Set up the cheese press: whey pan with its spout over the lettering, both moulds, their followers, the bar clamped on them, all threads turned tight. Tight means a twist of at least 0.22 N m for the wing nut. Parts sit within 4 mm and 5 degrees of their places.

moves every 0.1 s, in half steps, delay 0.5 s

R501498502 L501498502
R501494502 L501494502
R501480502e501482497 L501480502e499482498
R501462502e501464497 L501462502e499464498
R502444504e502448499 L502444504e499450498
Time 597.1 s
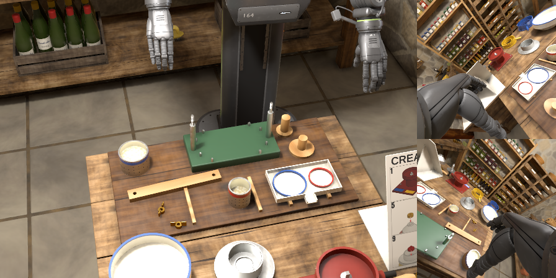C546 R471727545500600500511500401081t513490603i518589604m503590605r489590602l476588586e433683634 L596740537500600500489500599081t513510603i518411604m503410605r489410602l476412586e648696614

R502436504e502444499 L502438504e499444498
R502436504e502444499 L502438504e499444498
R501440502e501444497 L501442502e499444498
R501448502e501444497 L501448502e499446498
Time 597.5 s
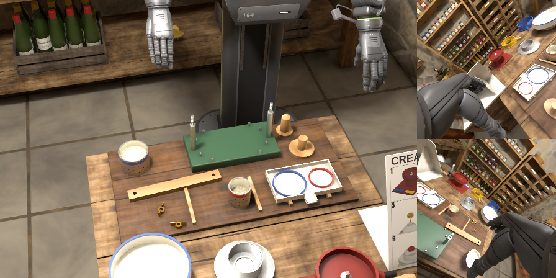C546 R471725545500600500511500401081t513490603i518589604m503590605r489590602l476588586e433683634 L596738537500600500489500599081t513510603i518411604m503410605r489410602l476412586e648695614

R501460502e499450498 L501460502e501452497
hold
hold
hold
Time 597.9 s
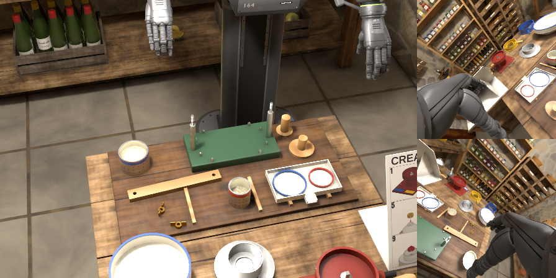C546 R471715545500600500511500401081t513490603i518589604m503590605r489590602l476588586e433674634 L596728537500600500489500599081t513510603i518411604m503410605r489410602l476412586e648686614

hold
B500499500
B501492502
B504481505
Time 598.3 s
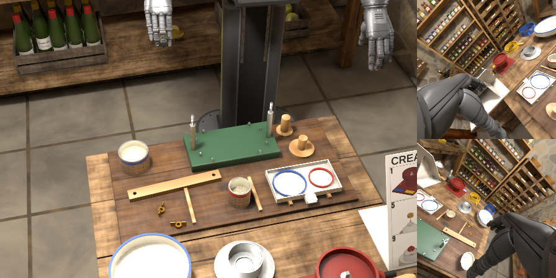C546 R471709545500600500511500401081t513490603i518589604m503590605r489590602l476588586e433666634 L596722537500600500489500599081t513510603i518411604m503410605r489410602l476412586e648678614

B506468508
B508458511
B510450513
B511445514
B511442514
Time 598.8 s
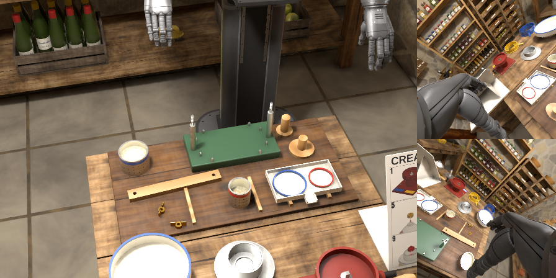C546 R471709544500600500511500401081t513490603i518589604m503590605r489590602l476588586e431666634 L596722537500600500489500599081t513510603i518411604m503410605r489410602l476412586e647678614

L501498504 B512441515
B511444514
B510449513
B509456511
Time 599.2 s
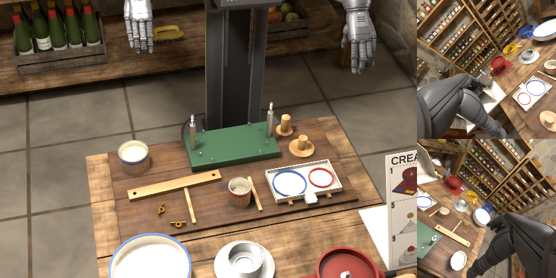C546 R457709537500600500514500401081t513490603i518589604m503590605r489590602l476588586e416666625 L582722533500600500486500599081t513510603i518411604m503410605r489410602l476412586e632678612

B507464509
B504476506
B502488503
hold
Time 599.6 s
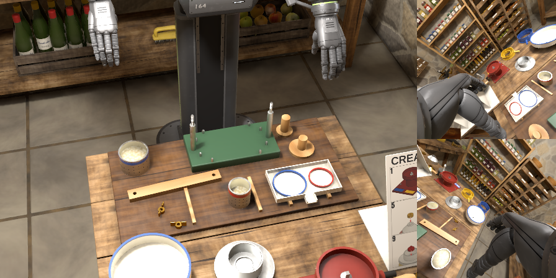C546 R438709525500600500519500402081t513490603i518589604m503590605r489590602l476588586e393665611 L563722527500600500481500598081t513510603i518411604m503410605r489410602l476412586e609678608

hold
hold
hold
hold
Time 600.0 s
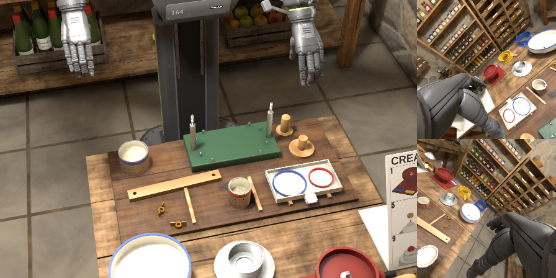C546 R426709517500600500522500402081t513490603i518589604m503590605r489590602l476588586e379665602 L551722522500600500478500598081t513510603i518411604m503410605r489410602l476412586e596678605

hold
hold
hold
hold
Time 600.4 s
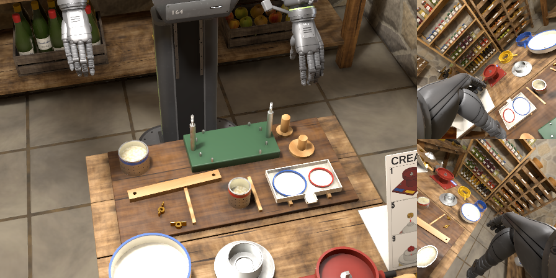C546 R427709517500600500522500402081t513490603i518589604m503590605r489590602l476588586e379665602 L552722523500600500478500598081t513510603i518411604m503410605r489410602l476412586e595678605

Lr500502500
Li501500500m501500500r500521501l501508504
Li502500500r501546487l503534504
Lm502500500r502549465l506552486
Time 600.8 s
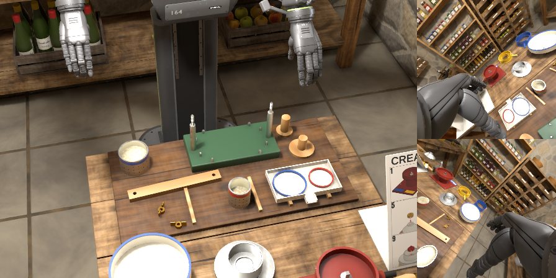C546 R426709517500600500522500402081t513490603i518589604m503590605r489590602l476588586e378665602 L551722523500600500478500598081t513510603i518411604m503410605r489410602l476412586e595678605

Lr502531455l505542464
Lr501510469l502519464
Ll501503481
Lr500500496
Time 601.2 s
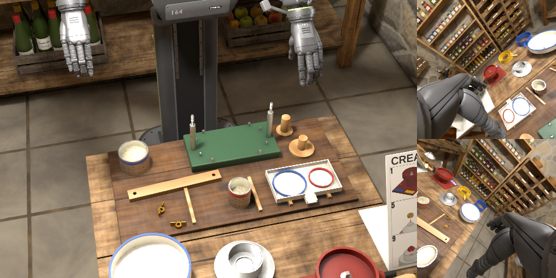C546 R427709517500600500522500402081t513490603i518589604m503590605r489590602l476588586e378665602 L551722523500600500478500598081t513510603i518411604m504410605r489417603l477414587e595678605

L501502502500502500500t500497501i500506501m500503500l500499496
L501510502502514499500t500491501i500512501m500509500
L503522501503528501500t500489501i500514501m500512500
L506538500506550500500t500488500i500512500m500512500
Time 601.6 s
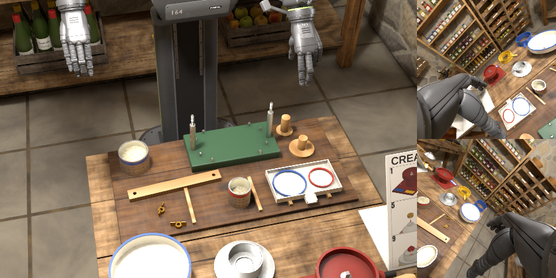C546 R427709517500600500522500402081t513490603i518589604m503590605r489590602l476588586e378665602 L551722523500600500478500598081t513510603i520411604m505410605r492466559l482468558e595678605

L508552498509568501500t500489500i500511500m500512500
L510562497508582499500t500488500i500511500m500512500
L509568495508588499500t500487500i500511500m500512500e519558488
L509572495510592497500t500489500i500512500m500512500e510556480
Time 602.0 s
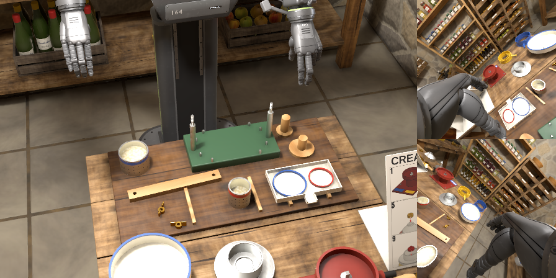C546 R426709517500600500522500402081t513490603i518589604m503590605r489590602l476588586e378665602 L551722523500600501480500598078t513507604i520418605m505414605r492466555l482467551e595678605

L510572497509592495500t500490500i500506500m500512500e501556470
L508572498508594493500t500491500i500506500m500505500e495560464
L508572498506594494500t500496500m500504500e486556456
L508572498506596492500i500502500m500501500e478552450
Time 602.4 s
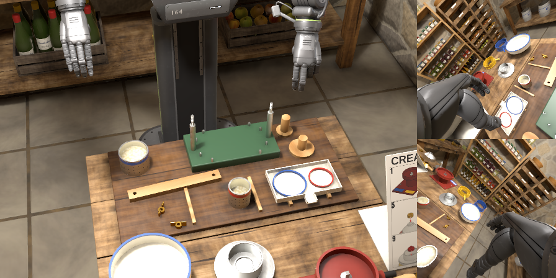C546 R427709517500600500522500402081t513490603i518589604m503590605r489590602l476588586e378665602 L552730522501600505515495599048t513492605i520433606m505430605r492466555l482467550e599686605

L506574498506596492500t500495499i500504499m500505499l501500499e472550450
L506574500503596491500t500498500i500500499m500501500l501500500e464544444
L506574500501594489500i500499500e460534448
L506572500501594489500e452514448
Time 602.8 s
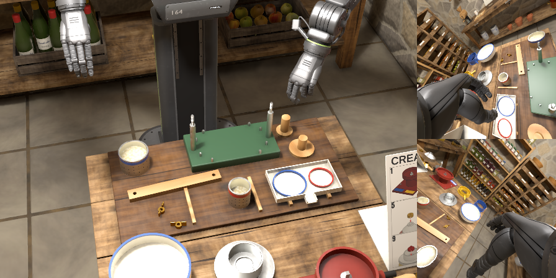C546 R427709517500600500522500402081t513490603i518589604m503590605r489590602l476588586e378666602 L554742521508599509563488577022t513479605i520444606m505444605r492466555l482467550e600695600

L506572500498594488500e448502447
L506572500498594488500e444498450
L508570499496594489500e446502456
L511570501494594489500e449506457
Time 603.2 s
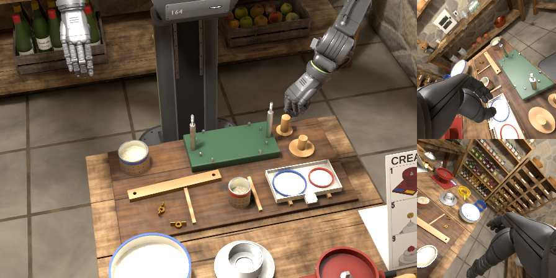C546 R427709517500600500522500402081t513490603i518589604m503590605r489590602l476588586e378665602 L555755521517598506593482532014t513475604i520448605m505447605r492466555l482467550e596704592

L511572501493596490500e455516464
L511572503491596490500e466524473
L511572503491594492500e472530477
L513570502491590492500
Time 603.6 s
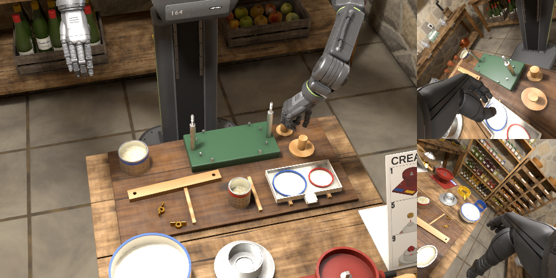C546 R427709517500600500522500402081t513490603i518589604m503590605r489590602l476588586e378666602 L557768520524597495595476480017t513475605i520446605m505446605r492466555l482467550e588706584

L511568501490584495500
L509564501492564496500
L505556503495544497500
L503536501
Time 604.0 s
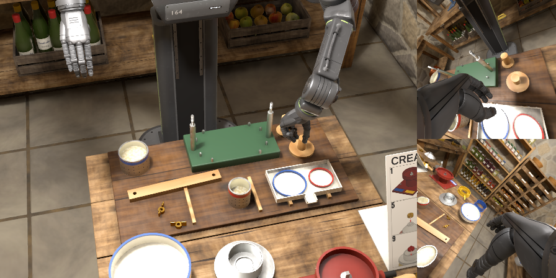C546 R426709517500600500522500402081t513490603i518589604m503590605r489590602l476588586e378666602 L558780519522595479569469434017t513475605i520446605m505446605r492466555l482467550e581708578

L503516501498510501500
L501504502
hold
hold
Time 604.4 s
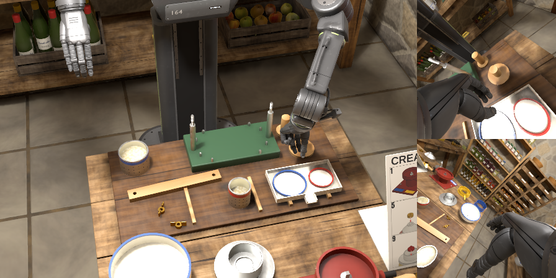C546 R426709517500600500522500402081t513490603i518589604m503590605r489590602l476588586e378665602 L560792518511593466529464412017t513475605i520446605m505446605r492466555l482467550e579713576

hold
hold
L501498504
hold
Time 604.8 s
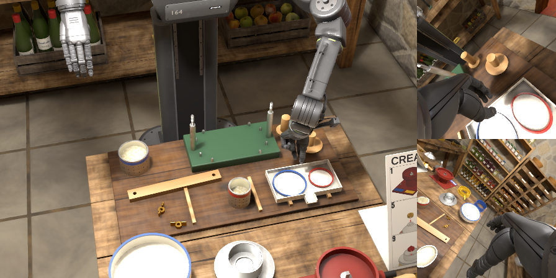C546 R426709517500600500522500402081t513490603i518589604m503590605r489590602l476588586e378665602 L560796518508593464520463409017t513475605i520446605m505446605r492466555l482467550e578716576

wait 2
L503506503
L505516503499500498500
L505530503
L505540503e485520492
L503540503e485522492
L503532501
